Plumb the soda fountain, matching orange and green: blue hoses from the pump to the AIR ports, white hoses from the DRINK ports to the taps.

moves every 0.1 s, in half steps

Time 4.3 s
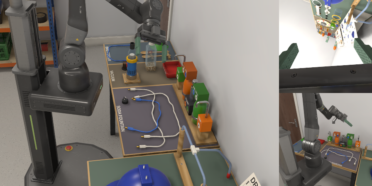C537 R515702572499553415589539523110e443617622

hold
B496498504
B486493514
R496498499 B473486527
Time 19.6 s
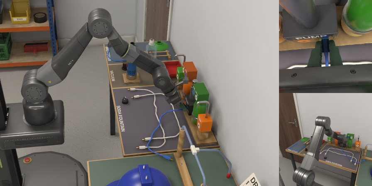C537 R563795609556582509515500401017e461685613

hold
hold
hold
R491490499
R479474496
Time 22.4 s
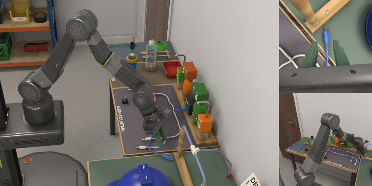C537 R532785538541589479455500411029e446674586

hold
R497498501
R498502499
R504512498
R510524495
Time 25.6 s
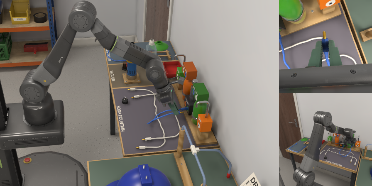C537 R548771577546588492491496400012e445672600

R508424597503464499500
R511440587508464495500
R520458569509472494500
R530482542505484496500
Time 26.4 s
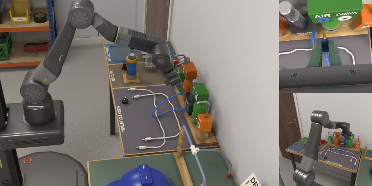C537 R556761595550586508515500401012e444670605

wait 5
R498498499
hold
hold
hold
R510500504495500530500
R518498504492500559500
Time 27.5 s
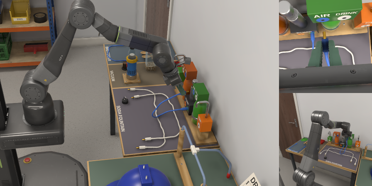C537 R556760595543590507516500401012e447672605

R522500507493500550500
R517498503
R511494502
R511496502
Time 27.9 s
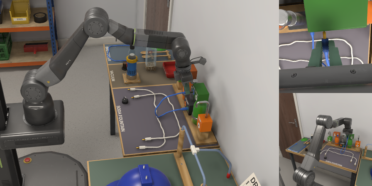C537 R561760596522597504516500401012e458681607

R514500504
R517500503
R521500504500502496500
R527500505500502493500
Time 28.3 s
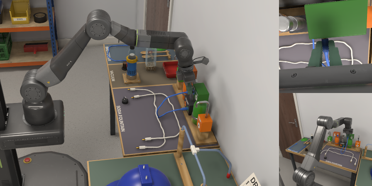C537 R563760597522597504515500401012e461684607

R532500506500500493500
R538502507
R532502506
R530500505
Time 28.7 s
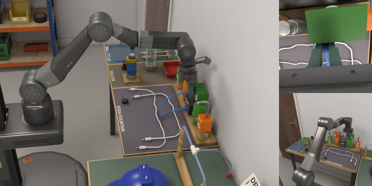C537 R565760597520598503515500401012e464687607

R515500502501500491500
R500498500501500494500
R494498499
R493498500500500496500
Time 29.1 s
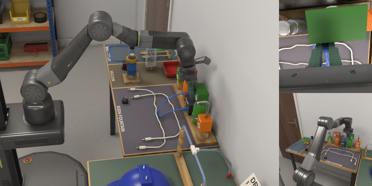C537 R565761597522598504515500401012e462685607

hold
R494498501
hold
hold
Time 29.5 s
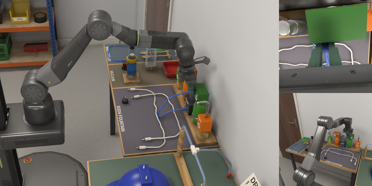C537 R565761597523597504515500401012e461684607

R497498501 B500500500
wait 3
R497498501500500500513
hold
hold
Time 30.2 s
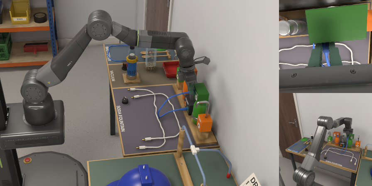C537 R565761597523597504515500401022e461684607

hold
R496492500
R489476498
R483454501499500494500
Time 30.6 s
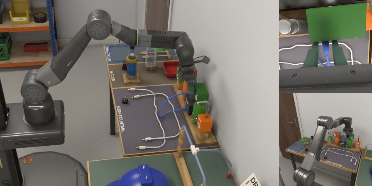C537 R564759597523597504515500401025e460683607

R479430511497502482500
R477418526496504469500
R471422546497504463500
R463440567501504465500
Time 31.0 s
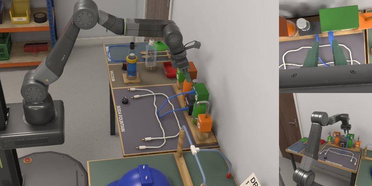C537 R559743602541591501513495401025e445671609

R454462589506506475500
R446480605509506486500
R444492611513506494500
R443498613514504500500
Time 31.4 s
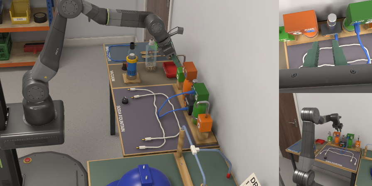C537 R549738623553585504508500400025e429663615

R443502613515504502500
R442504615514504504500
R442506612515506507500
R442506612515506507500
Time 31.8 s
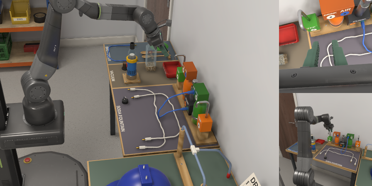C537 R537739648551586511504510401025e422661620

R442510612515504507500
R442514612514502508500
R443516610514504508500
R443518610512504507500
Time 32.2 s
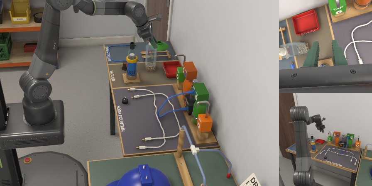C537 R525742672546587518500520402025e418661626

R441524609510502504500
R443528606506502501500
R442534603504502500500
R445540600
